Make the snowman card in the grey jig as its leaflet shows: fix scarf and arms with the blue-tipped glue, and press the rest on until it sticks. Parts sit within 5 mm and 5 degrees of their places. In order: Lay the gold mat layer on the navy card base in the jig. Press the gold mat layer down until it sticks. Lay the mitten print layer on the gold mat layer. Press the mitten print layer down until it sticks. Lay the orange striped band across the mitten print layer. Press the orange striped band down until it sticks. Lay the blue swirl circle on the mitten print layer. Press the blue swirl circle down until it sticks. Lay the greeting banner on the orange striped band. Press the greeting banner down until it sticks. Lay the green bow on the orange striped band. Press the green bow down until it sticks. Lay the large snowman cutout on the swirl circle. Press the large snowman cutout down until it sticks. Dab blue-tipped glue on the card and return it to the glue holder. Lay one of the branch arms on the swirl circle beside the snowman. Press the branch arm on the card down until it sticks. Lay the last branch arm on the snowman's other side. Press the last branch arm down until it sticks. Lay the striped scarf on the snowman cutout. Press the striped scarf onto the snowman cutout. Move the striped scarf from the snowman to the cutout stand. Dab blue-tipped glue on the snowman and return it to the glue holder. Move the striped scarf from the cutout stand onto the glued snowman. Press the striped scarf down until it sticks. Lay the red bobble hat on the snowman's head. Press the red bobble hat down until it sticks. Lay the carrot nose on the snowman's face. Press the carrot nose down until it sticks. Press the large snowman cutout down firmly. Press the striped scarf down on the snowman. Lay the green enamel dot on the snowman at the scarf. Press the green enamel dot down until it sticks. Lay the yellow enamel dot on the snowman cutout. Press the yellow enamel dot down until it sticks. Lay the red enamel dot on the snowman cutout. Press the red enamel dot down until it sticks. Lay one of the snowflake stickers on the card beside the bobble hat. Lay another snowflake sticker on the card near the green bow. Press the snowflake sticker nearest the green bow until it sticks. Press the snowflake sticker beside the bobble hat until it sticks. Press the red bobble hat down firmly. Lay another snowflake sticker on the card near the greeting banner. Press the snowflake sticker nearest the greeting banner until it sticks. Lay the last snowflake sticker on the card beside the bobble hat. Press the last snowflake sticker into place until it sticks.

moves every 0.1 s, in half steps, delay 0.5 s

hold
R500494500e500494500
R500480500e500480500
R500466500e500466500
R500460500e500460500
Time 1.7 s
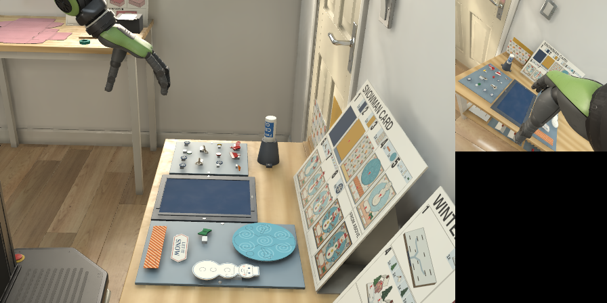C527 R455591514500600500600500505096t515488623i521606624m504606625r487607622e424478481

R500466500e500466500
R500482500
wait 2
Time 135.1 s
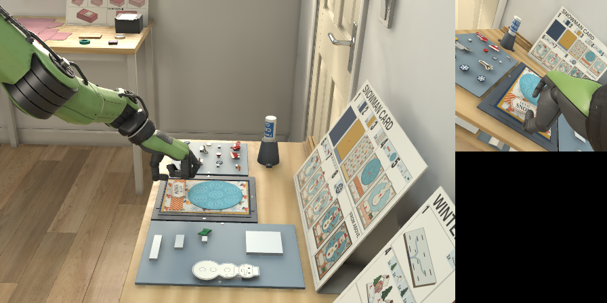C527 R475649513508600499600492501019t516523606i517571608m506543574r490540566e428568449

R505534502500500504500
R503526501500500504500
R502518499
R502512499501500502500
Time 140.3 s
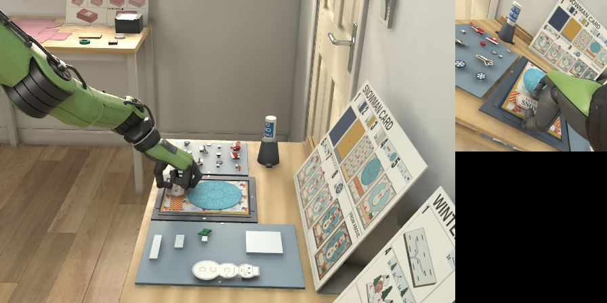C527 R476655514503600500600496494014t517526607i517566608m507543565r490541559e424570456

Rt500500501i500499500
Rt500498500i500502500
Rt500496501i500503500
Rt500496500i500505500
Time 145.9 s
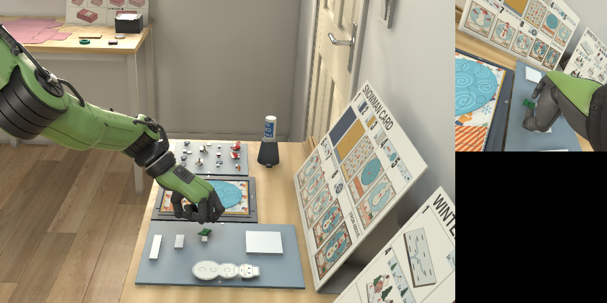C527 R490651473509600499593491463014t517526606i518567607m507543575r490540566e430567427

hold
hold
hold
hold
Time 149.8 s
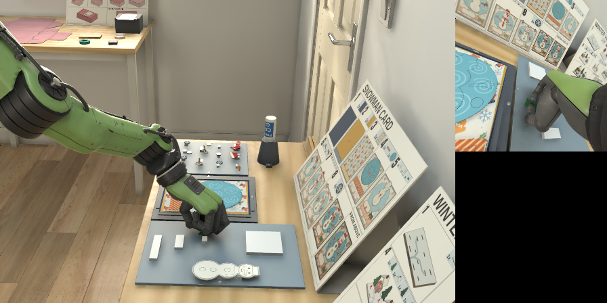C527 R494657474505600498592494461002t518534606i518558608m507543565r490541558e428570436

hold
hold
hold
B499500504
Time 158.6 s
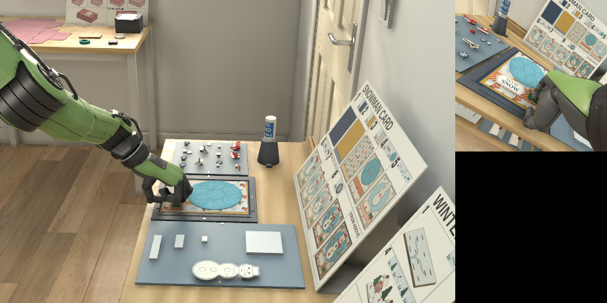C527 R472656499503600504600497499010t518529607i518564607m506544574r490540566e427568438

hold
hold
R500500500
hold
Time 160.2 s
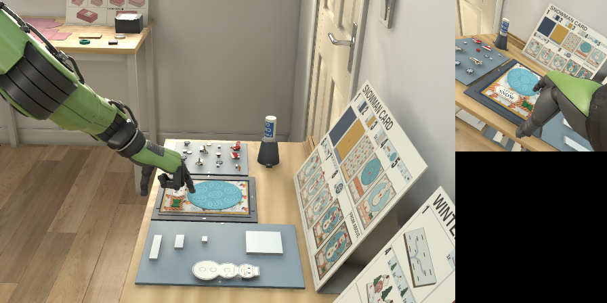C527 R472646499506599513600494505066t516492624i515602625m506544574r490540566e434560430

R476496519498534501500t500512500
R474494523497536502500t500510500i500493499
R473496521495538503500t500499500i500499500
R474498523495538503500t500508500i500490500m500500499r500501499
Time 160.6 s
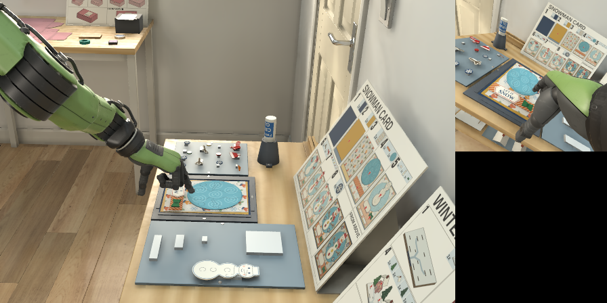C527 R471646499506599513600494500062t515493624i515597626m506544574r490540566e433560430

R474500523496536505500t500502500i500497500m500500501r500501500
R472502524494536506500i500496500
R472504524494536506500t500502500i500499500r500500501
R476504522494530506500t501511499i501488499m500500498r500500499
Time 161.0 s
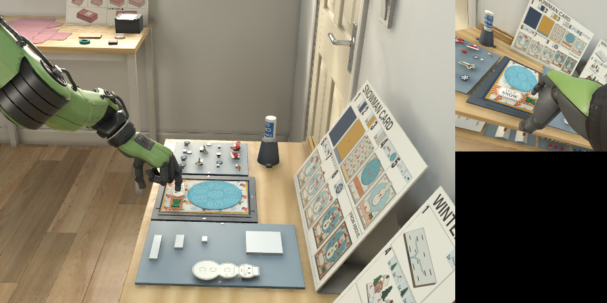C527 R466645503508599509597494477043t515507625i515587625m506544574r490540566e428567436

R481504516494522506500t500501500i500499500m501500500r500499500
R489502509495512503500t500499500
R497500502498506501500m500500501
hold
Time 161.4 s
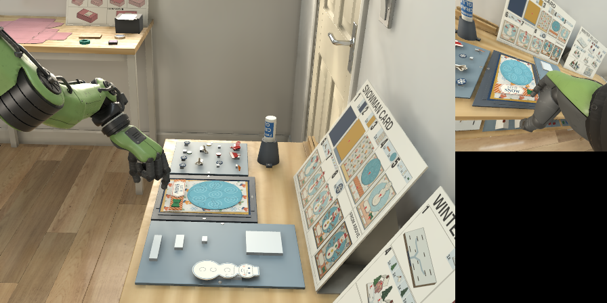C527 R460645508506600504588496452038t515510625i515582626m506544575r490541566e422573448

R500500500
hold
B503500495
B508500486
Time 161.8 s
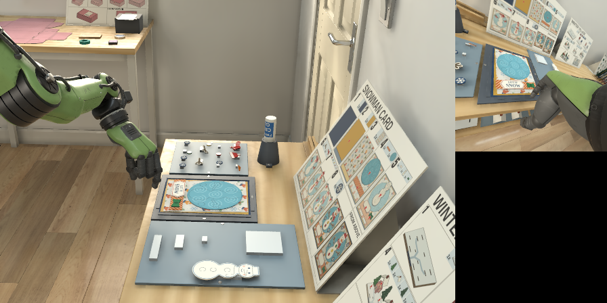C527 R457646511503600500580497441034t515513625i515580626m507544574r490540566e418575457

B515500474
B521499461
R501502502 B527499450
R502502499 B533498441
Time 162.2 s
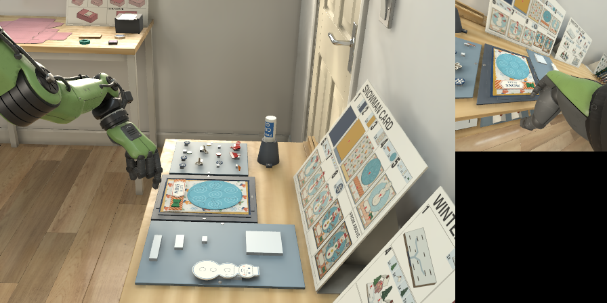C527 R457646510504600500580497440035t515512625i515581626m506544574r490540566e418575457

B537497433
B541497424
B545496421
R501500499 B548496416
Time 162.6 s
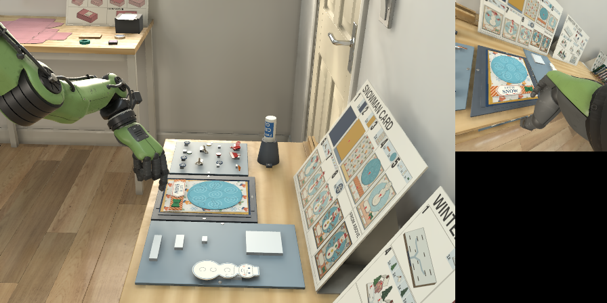C527 R463646508504600499576497435035t515512625i515581626m506544574r490540566e419575458

B550495412
B551495412
B551495413
B550495415
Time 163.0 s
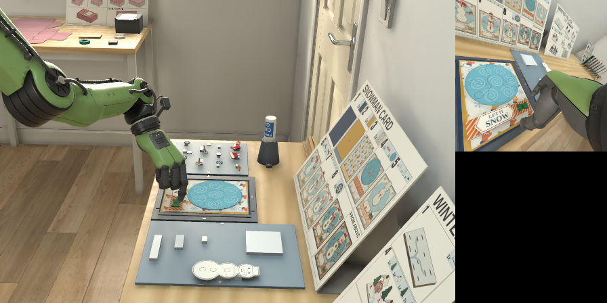C527 R475646498504600499563497422035t515512625i515581626m506544574r490540566e424575456

B549495417
B547495422
B544496428
B541496435
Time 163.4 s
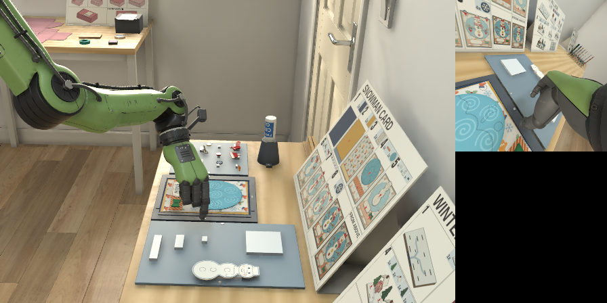C527 R490646481503600498542497409035t515512625i515581626m506544574r490540566e429575453

B536497443
R498498500 B531497451
B525498460
R498498500 B520498470
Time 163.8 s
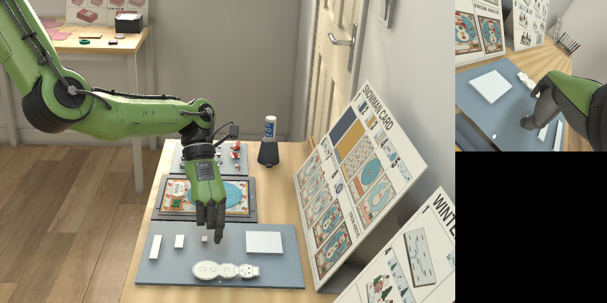C527 R499646461502600497519497402035t515512625i515581626m506544574r490540566e434575449

B513498479
R500498502 B507498489
R500498502
hold
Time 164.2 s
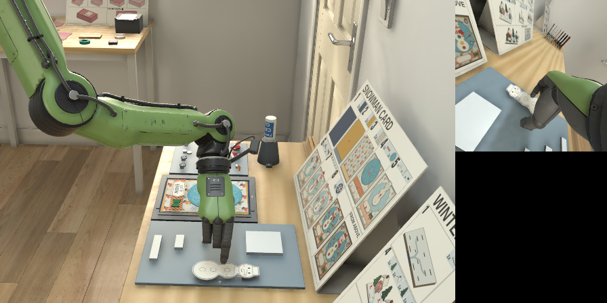C527 R503646447502600497502497400035t515512625i515581626m506544574r490540566e437575446

hold
hold
hold
hold
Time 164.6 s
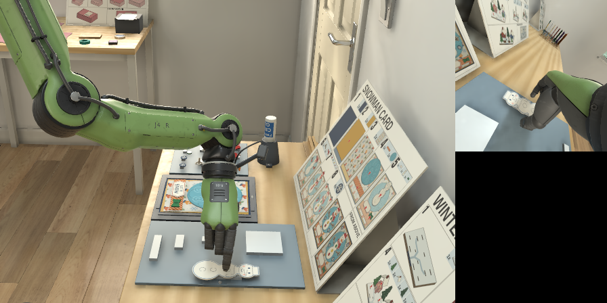C527 R504646444502600497498497400035t515512625i515581626m506544574r490540566e438575445

hold
hold
hold
B500500500
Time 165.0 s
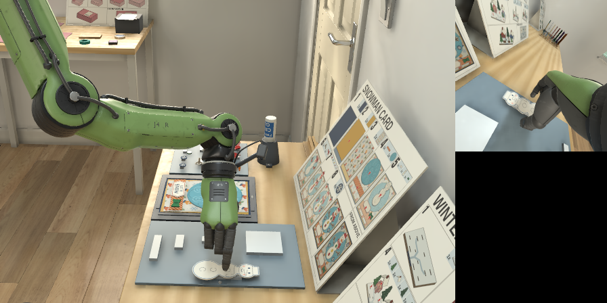C527 R504646444502600497498497400035t515512625i515581626m506544574r490540566e438575445

hold
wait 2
R503512492
R507524485502498502500
R505528486
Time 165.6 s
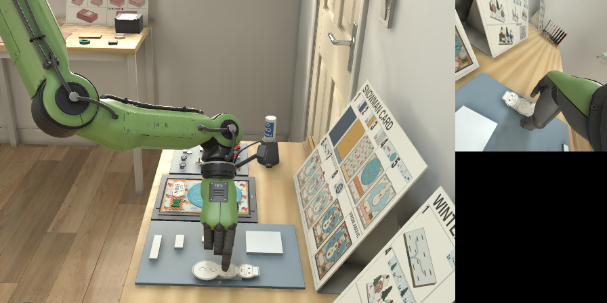C527 R504646443502600497497497400035t515512625i515581626m506544574r490540566e438575445

R502524494502500502500
R500518500502502502500
R500514500502502502500
hold
R500502500
hold
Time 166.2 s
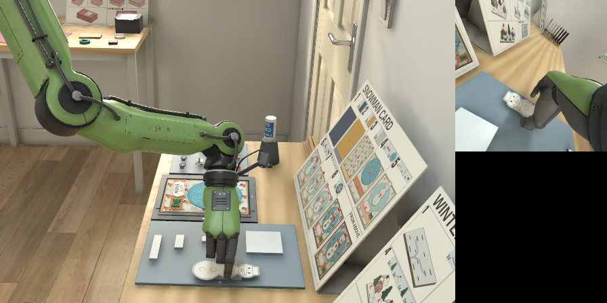C527 R505650441501600498498498400035t515512625i515581626m506544574r490540566e439575446

hold
Rt500506500i500495500
hold
Rt500506500i500495500
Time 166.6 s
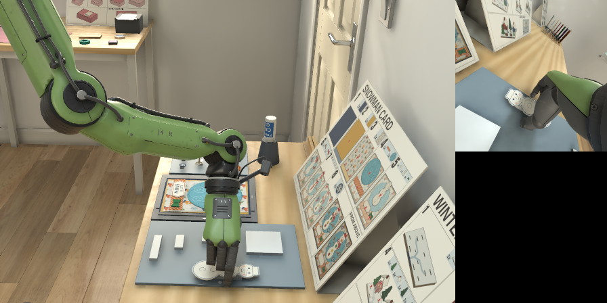C527 R505653441499600499497499400035t515512625i515581626m506544574r490540566e440575448

Rt500505500i500495500
Rt500505500
hold
Rt500504499i500495499
Rt501508498i501491498m500500498r500501498
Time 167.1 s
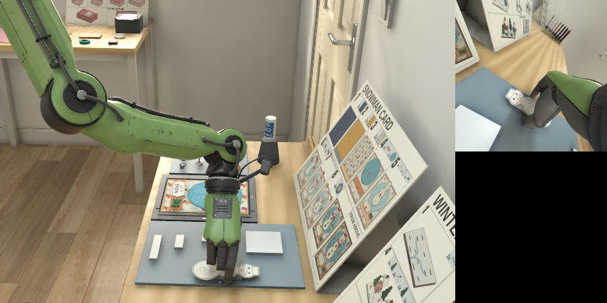C527 R505653441499600499497499400029t515516625i515577626m506544574r490540566e440575448

Rt501512498i501487498m500500497r500500497
Ri501489498m500500497
R498496498t501512498i501489498m500500497r500500497
R498492498498500500500m500500497r500500497
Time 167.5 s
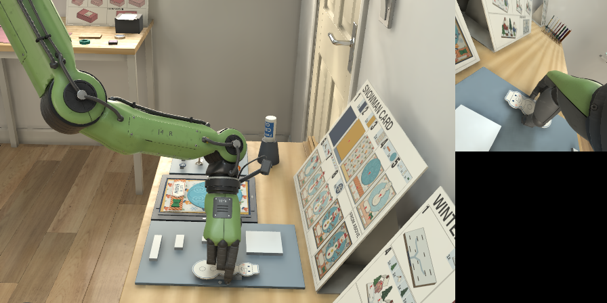C527 R505653441500600499497499400025t515518625i515573626m506544574r490540566e440575448

R500486500498498498500t501511498i501490498m500500497
R500480500t501510499i501491498m500500497r500501497
R498476500498498496500t501509499m500500497
R498472502496496496500m500500497r500501497
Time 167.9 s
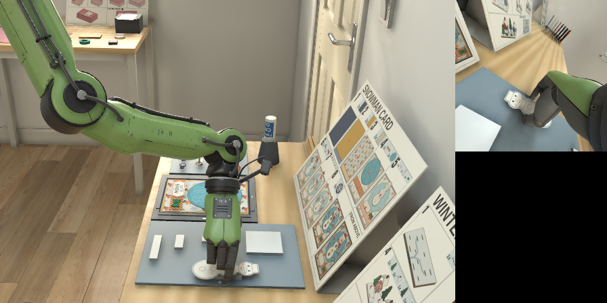C527 R505653441499600499497499400023t515519624i515571625m506544571r490540563e440575448

R498476502t500509499i500492499m500500497
Rt500508499i500493499r500501498
R500498500m500501498
Rt500507499i501493499m500501499r500501500
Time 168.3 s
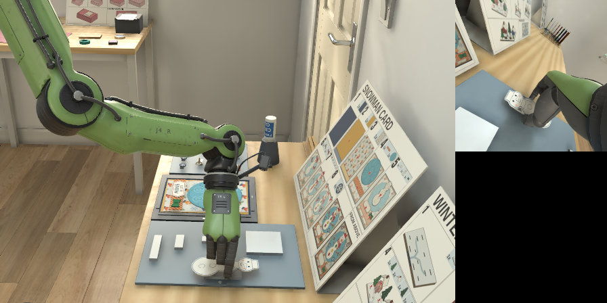C527 R505650441501600498498498400023t515519624i515571625m506544567r490541559e439575446

R500500500500500498500t500505499i501495499m500500501r500500501
Rt500504499i501496499m500500503r500500502
Rt500503499m500499504r500499503
R495498510500504500500t501506499i501495499
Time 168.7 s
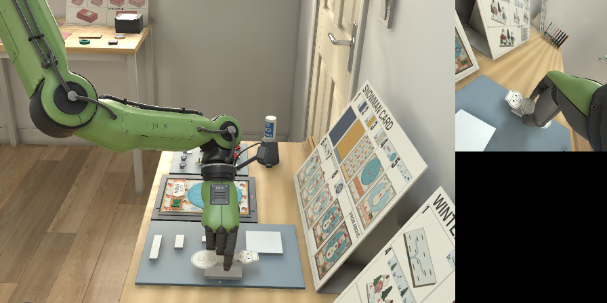C527 R505646441502600496500496400024t515519624i515572626m506544564r490542557e438574443

R488496523500512500500t501511498i501490498m500500501r500500501
R477492540502520498500t501513498i501489498m500501498r500501498
R468490552502528498500m500500497
R463494557502532500500i501488498m500500497r500501497
R465498559502532502500m500501498
